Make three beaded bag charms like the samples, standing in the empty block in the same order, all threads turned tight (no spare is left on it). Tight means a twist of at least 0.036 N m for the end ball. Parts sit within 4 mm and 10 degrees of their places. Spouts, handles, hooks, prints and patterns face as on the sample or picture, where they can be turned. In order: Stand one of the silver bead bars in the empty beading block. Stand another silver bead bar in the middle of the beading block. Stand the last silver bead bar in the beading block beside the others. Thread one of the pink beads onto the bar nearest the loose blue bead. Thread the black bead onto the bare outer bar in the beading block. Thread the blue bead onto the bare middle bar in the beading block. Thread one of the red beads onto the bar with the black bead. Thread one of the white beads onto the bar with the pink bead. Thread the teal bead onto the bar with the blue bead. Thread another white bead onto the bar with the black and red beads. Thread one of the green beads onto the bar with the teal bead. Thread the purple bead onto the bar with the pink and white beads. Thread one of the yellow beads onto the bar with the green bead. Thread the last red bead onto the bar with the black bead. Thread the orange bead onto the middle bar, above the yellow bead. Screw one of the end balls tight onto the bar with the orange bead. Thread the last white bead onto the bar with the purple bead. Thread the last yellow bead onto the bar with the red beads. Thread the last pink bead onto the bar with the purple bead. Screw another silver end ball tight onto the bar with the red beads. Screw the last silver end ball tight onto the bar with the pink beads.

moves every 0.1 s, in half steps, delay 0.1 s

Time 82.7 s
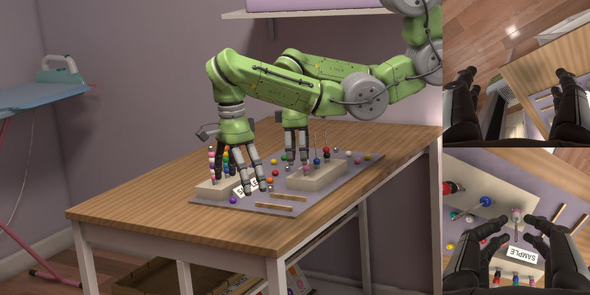C514 R540628731500600500479500402025t518479647i518520647m482520646r482480646e616581735 L498613647501600500458500591126t518574647i518426647m482426647r482574647e571573652

R505414504500520500500
R506422518500526500500
R508448539500530500500e496464515
R511486566499538498500e506478523 Le500498500
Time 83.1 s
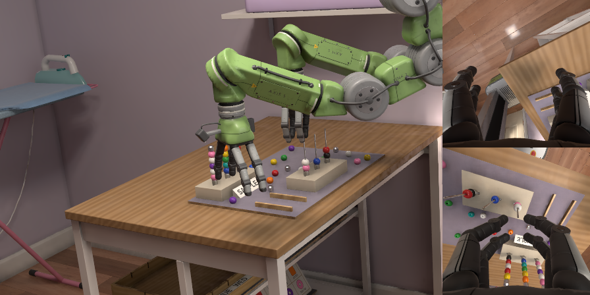C514 R540613734499600500464500407025t518479647i518520647m482520646r482480646e615574735 L498613647501600500458500591126t518574647i518426647m482426647r482574647e571573652

R514516588499546498500
R517542599500550500500
R516552597501550502500
R516562592500550500500
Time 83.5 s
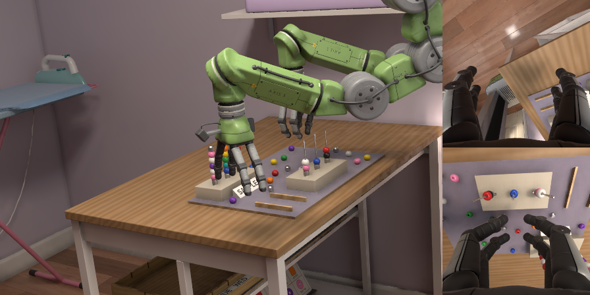C514 R543618752500600500436500423025t518479647i518520647m482520646r482480646e617574741 L498613647501600500458500591126t518574647i518426647m482426647r482574647e571573652

R516568587500548500500
R514572581503540500500
R511572571503530500500
R509562547501518502500
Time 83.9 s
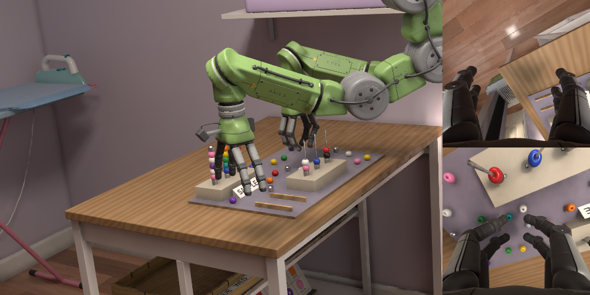C514 R546632770500600500415500448025t518479647i518520647m482520646r482480646e618582747 L498613647501600500458500591126t518574647i518426647m482426647r482574647e572573652

R507546527501508502500
R504524509
hold
R502498499
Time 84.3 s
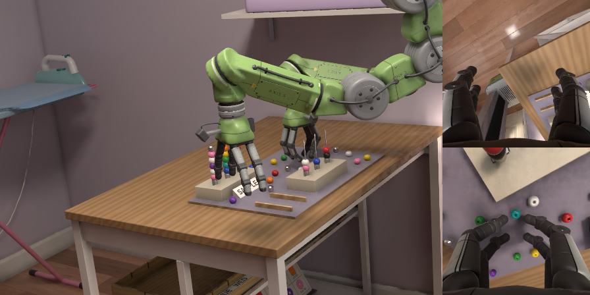C514 R546641775500600500412500453025t518479647i518520647m482520646r482480646e619585749 L498613647501600500458500591126t518574647i518426647m482426647r482574647e572573652

hold
R503502500e498514501
R502512503e497516502
R502522503t500503500i500497500m500498500r500502500e497510502
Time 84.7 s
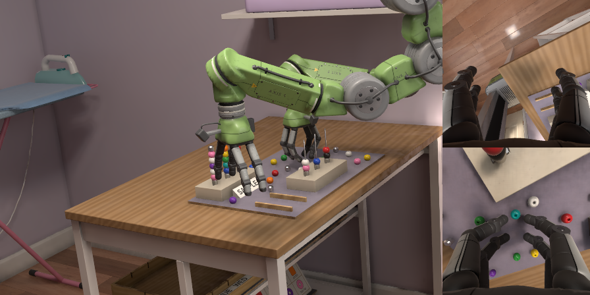C514 R546641775500600500412500453025t518479647i518520647m482520646r482480646e619586749 L498613647501600500458500591126t518574647i518426647m482426647r482574647e571573652

R500526503t500505500i500495500m500495500r500504500
R503528500t500505500i500495500r500505500
R503518500t500502500i500499500m500498500r500502500
Rt500504499i500494498m500495499r500505499
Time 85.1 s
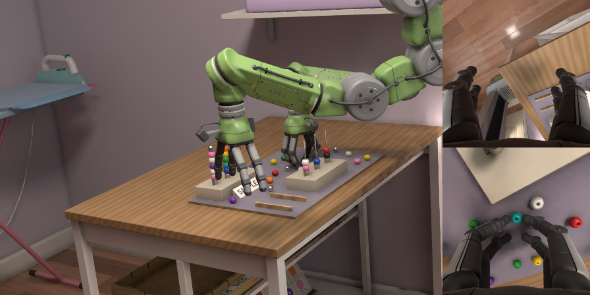C514 R546647775500600500412500453017t518484647i518517647m482516646r482484646e619588749 L498613647501600500458500591126t518574647i518426647m482426647r482574647e571574652

Rt500506498i500491497m500493497r500507497
hold
Rt500507498i500491497m500495498r500505498
hold
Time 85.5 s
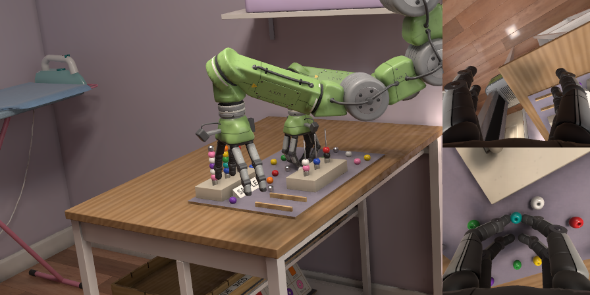C514 R546647775500600500412500453015t519484647i518516646m482510644r482489644e619588749 L498613647501600500458500591126t518574647i518426647m482426647r482574647e571574652

hold
R502478496500494500500
R504454492500484500500
R504432485500458500500
R505422477500434500500
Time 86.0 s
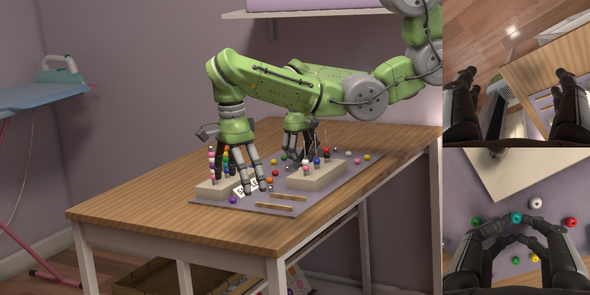C514 R546642775500600500414500448015t519485647i518516646m482508643r482492643e619587748 L498613647501600500458500591126t518574647i518426647m482426647r482574647e571574652

R505424469500418500500
R506432464499410498500
R507440458499408498500
R507444455500408500500
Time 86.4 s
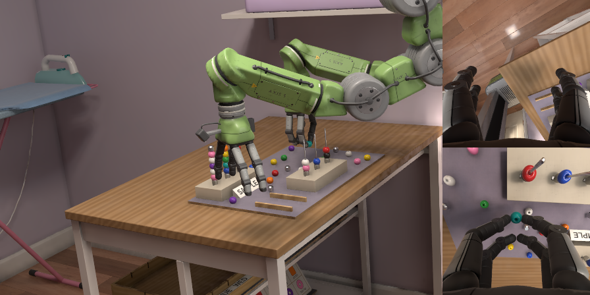C514 R547627768500600500454500411015t519485647i518516646m482508643r482492643e620581747 L498613647501600500458500591126t518574647i518426647m482426647r482574647e571574652

R508450453500408500500
R508452450499408498500
R508456445499408498500
R510460441500410500500
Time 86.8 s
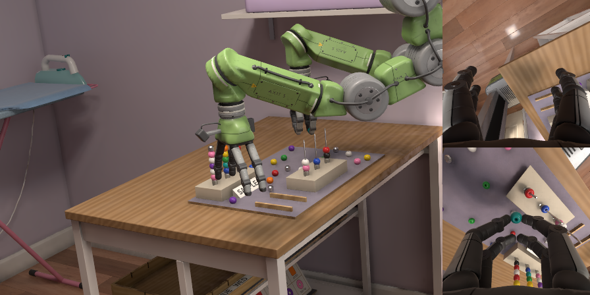C514 R548618760499600500511500401015t519485647i518516646m482508643r482492643e622574743 L498613647501600500458500591126t518574647i518426647m482426647r482574647e571574652

R511466430500414500500
R511474426500424500500
R509492437500448500500e510484483
R507512458499474498500e506498488
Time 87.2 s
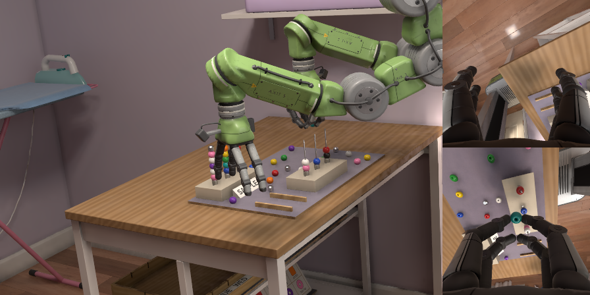C514 R550609744499600500573501431015t519485647i518516646m482508643r482492643e624568739 L498613647501600500458500591126t518574647i518426647m482426647r482574647e571574652

R505514479e504504495
hold
hold
hold
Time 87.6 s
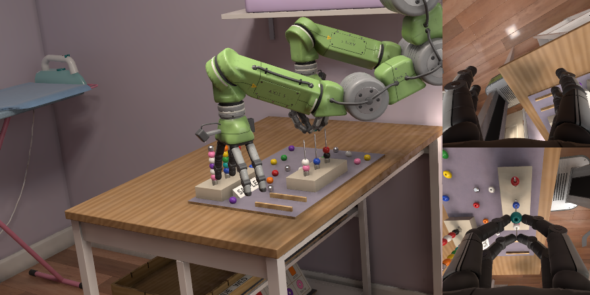C514 R550611738500600500580500440015t519485647i518516646m482508643r482492643e625568737 L498613647501600500458500591126t518574647i518426647m482426647r482574647e571574652

hold
hold
R502508499
R499520498
R500530500
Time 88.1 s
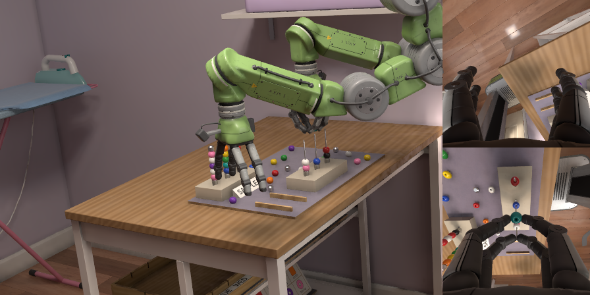C514 R550612738500600500580500440015t519485647i518516646m482508643r482492643e625568737 L498613647501600500458500591126t518574647i518426647m482426647r482574647e571574652

R503538500
R503554500
R503566500
R503560500
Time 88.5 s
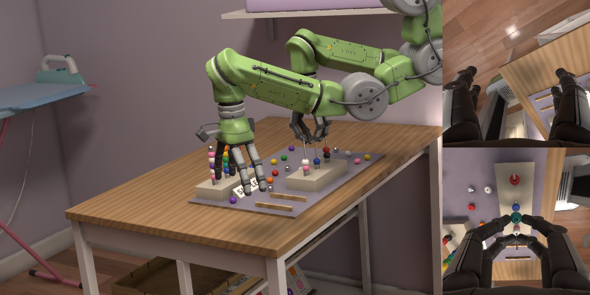C514 R550619738501600500580499440015t519485647i518516646m482508643r482492643e626573737 L498613647501600500458500591126t518574647i518426647m482426647r482574647e571574652

R503546500t500505498i500494498
R503524500t500502499i500498499
R503508500t500499500i500501500m500501500r500499500
Rt500498500i500501500m500502500r500498500
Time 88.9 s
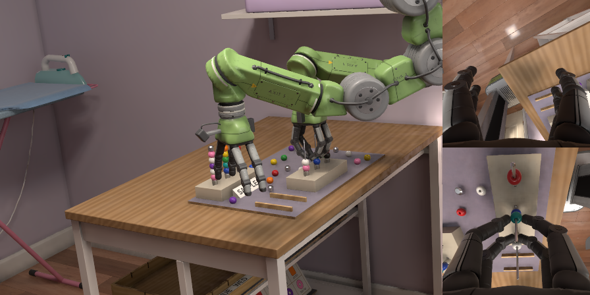C514 R550631738501600500580499440015t519484647i518516646m482508643r482492643e627578737 L498613647501600500458500591126t518574647i518426647m482426647r482574647e571574652

Rt500498500i500501500m500503500r500497500
Rt500498500i500502500m500503500r500497500
Rt500497500i500503500m500504500r500496500
Rm500506502r500494502
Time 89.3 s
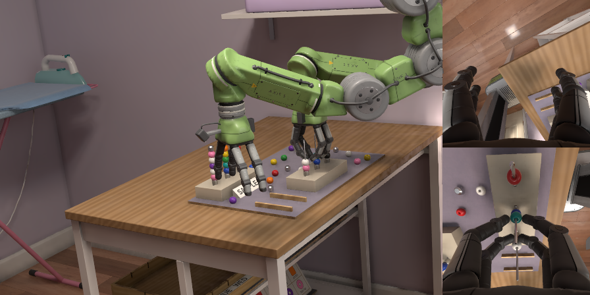C514 R550631738500600500580500440020t519482647i518518647m482510643r482489643e627578737 L498613647501600500458500591126t518574647i518426647m482426647r482574647e571574652

Rm500507502r500493502
Rm500506503
Rm500505502r500496502
Rm500503501r500497501
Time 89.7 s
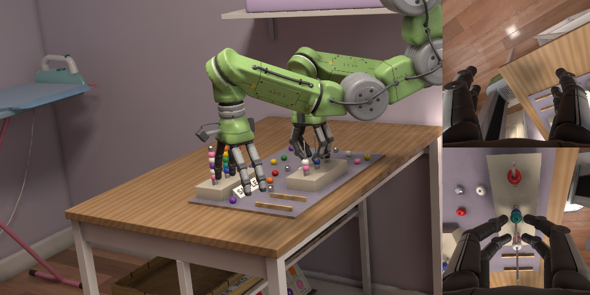C514 R550631738500600500580500440024t519480647i518520647m482517645r482483645e627578737 L498613647501600500458500591126t518574647i518426647m482426647r482574647e571574652

Rr500498501
hold
hold
R503478500
R505452507501502502500
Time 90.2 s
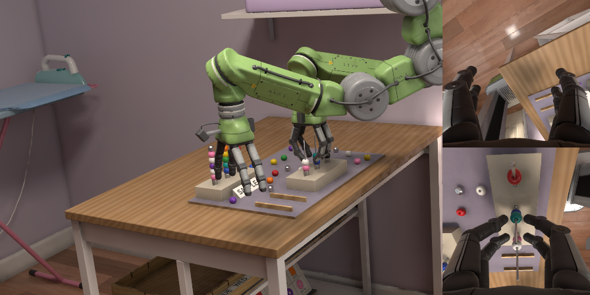C514 R550631738500600500580500440025t519479647i518520647m482520647r482480646e627578737 L498613647501600500458500591126t518574647i518426647m482426647r482574647e571574652

R514424520501510502500
R524412537500520500500
R537420562499530498500
R551442584499536498500
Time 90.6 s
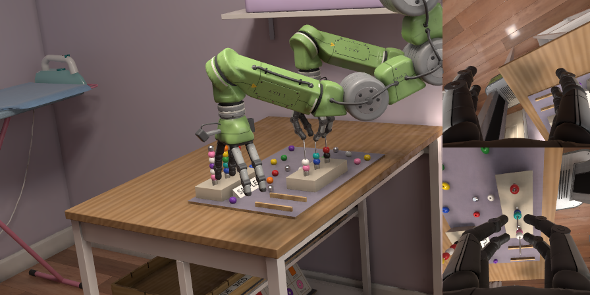C514 R553615743499600500574501432025t519479647i518520647m482520647r482480646e628573738 L498613647501600500458500591126t518574647i518426647m482426647r482574647e571574652

R559474600499540498500
R560504605502542499500
R561530602502544499500
R558546598500544497500
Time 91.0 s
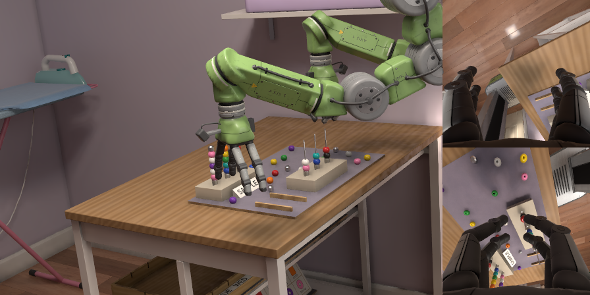C514 R565611764499600500551501414025t519479647i518520647m482520647r482480646e635570742 L498613647501600500458500591126t518574647i518426647m482426647r482574647e571574652

R554562592500542497500
R549576583502540499500
R542590569503534500500
R532594551501526502500
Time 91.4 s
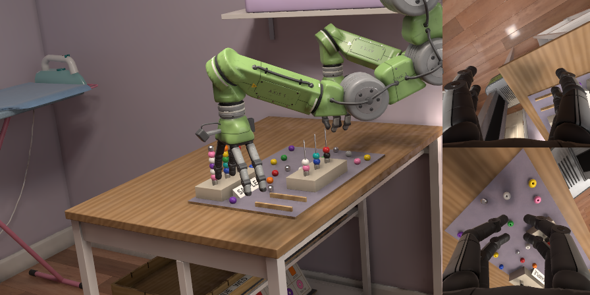C514 R575625782500600500524500403025t519479647i518520647m482520647r482480646e640578744 L498613647501600500458500591126t518574647i518426647m482426647r482574647e571574652

R519580530500516500500
R510560515
R503532505
hold
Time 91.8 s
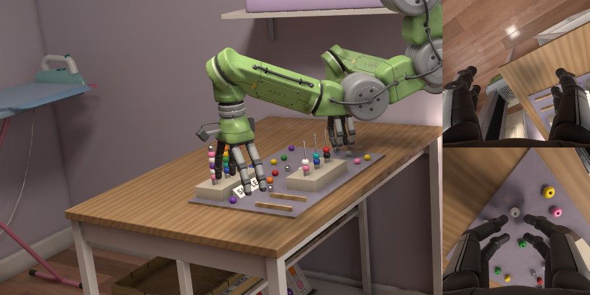C514 R579640788500600499514499401025t519479647i518520647m482520647r482480646e641585744 L498613647501600500458500591126t518574647i518426647m482426647r482574647e571574652

hold
hold
R504512499503500500500
R506526501t500504500i500497500m500497500r500503500
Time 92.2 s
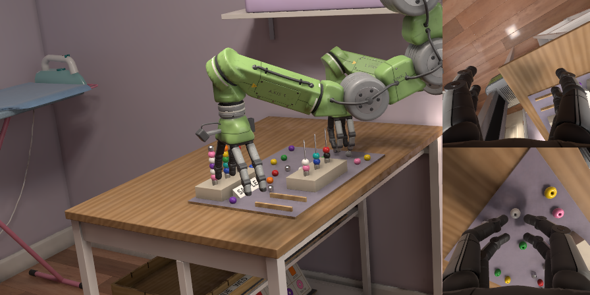C514 R579641788500600500514500401025t519479647i518520647m482520647r482480646e642586744 L498613647501600500458500591126t518574647i518426647m482426647r482574647e571574652

R504532502t500506500i500495500m500495500r500505500
R501528502i500495500
R500516500t500502499i500497499m500497499r500503499
R502506499t500505497i500492497m500493497r500507497
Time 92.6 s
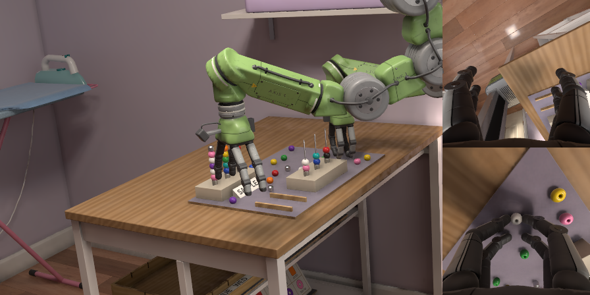C514 R579647788500600501514501401016t519484647i518517647m482516647r482484646e642588744 L498613647501600500458500591126t518574647i518426647m482426647r482574647e571574652

Rt500506497i500491497m500492497r500508497
Rt500506498m500494498r500506498
hold
hold
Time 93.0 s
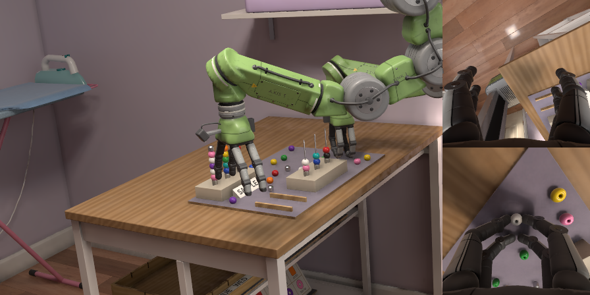C514 R579647788500600501514501401015t519485646i518516646m482509644r482491644e642588744 L498613647501600500458500591126t518574647i518426647m482426647r482574647e571574652

hold
R500482497
R497460490500496500500
R490434475500488500500
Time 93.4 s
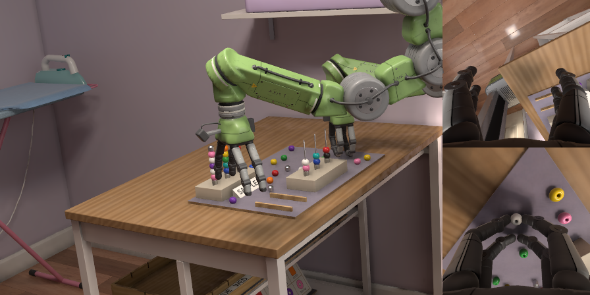C514 R579645788500600501515501401015t519485646i518516646m482509644r482492644e642587744 L498613647501600500458500591126t518574647i518426647m482426647r482574647e571574652

R482422461500480500500
R475420449500474500500
R471426442500470500500
R468432439500470500500
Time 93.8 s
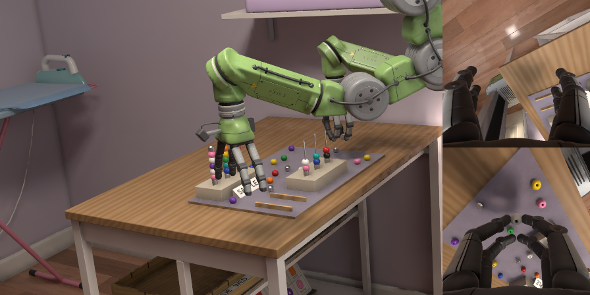C514 R574629779500600501530501405015t519485646i518516646m482509644r482492644e641583743 L498613647501600500458500591126t518574647i518426647m482426647r482574647e571574652

R467436437499470498500
R465440434497468500500
R464446430497468500500
R464454425500472500500
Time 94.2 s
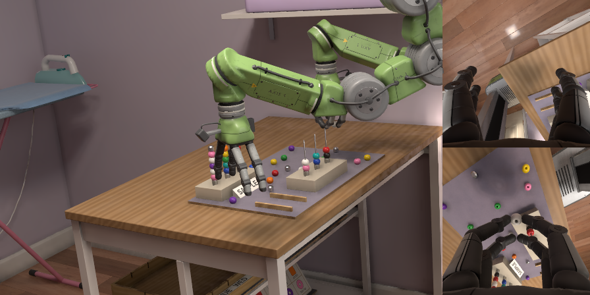C514 R567616766500600501551501414015t519485646i518516646m482509644r482492644e638576742 L498613647501600500458500591126t518574647i518426647m482426647r482574647e571574652

R462462426500478500500
R471484442498488501500
R482504464498496501500
R493510483
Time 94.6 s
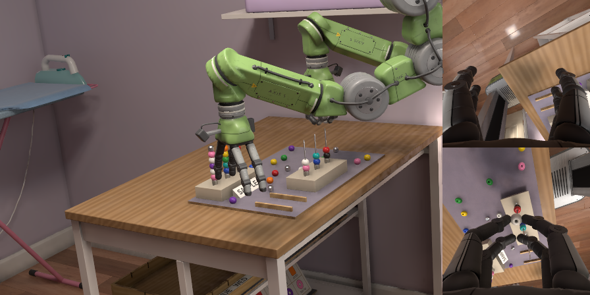C514 R559611752500600501561501421015t519485646i518516646m482509644r482492644e632571740 L498613647501600500458500591126t518574647i518426647m482426647r482574647e571574652

hold
hold
hold
hold
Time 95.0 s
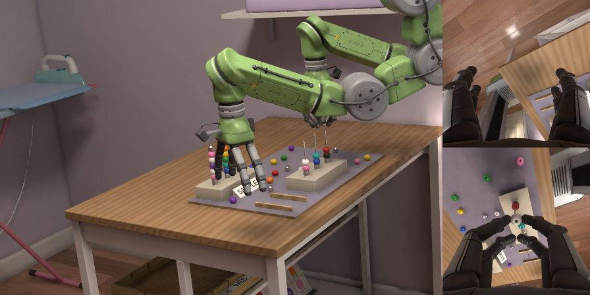C514 R559611751500600501562501421015t519485646i518516646m482509644r482492644e632572740 L498613647501600500458500591126t518574647i518426647m482426647r482574647e571574652

R503506505497498500500
R506514508
R505522507
R504528502
